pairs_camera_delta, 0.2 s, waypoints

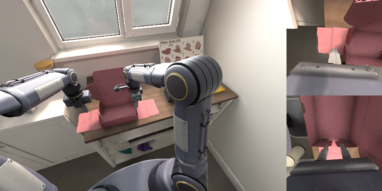R -51 45 668, -1 67 74, -37 -69 62, 40. L -313 80 597, 0 68 73, 97 -19 18, 0. Base. Head -18 47. Camera 1357, 0 -68 -73

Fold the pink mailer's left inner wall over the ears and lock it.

R: position x=+0 y=+4 z=+5 rotation rx=-0.4 ry=+0.3 rz=+0.0 grip=+1 | L: position x=-45 y=+20 z=+10 rotation rx=-0.1 ry=-0.1 rz=+0.1 grip=+1 | base forward=+0 left=+0 turn_left=+0.0 | head pan=+0.2 tilt=+0.0
